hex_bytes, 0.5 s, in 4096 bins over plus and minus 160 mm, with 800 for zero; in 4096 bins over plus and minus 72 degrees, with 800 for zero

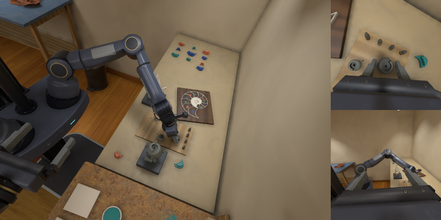R -239 434 215, 27 7 96, 96 2 -27, 110. L 177 837 457, 45 88 -15, -4 -14 -99, 54. Base. Camera 875, 11 79 60, 99 -14 0

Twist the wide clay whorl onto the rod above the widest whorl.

80080080080080080000083E82277B7FF7FB806A20800800800
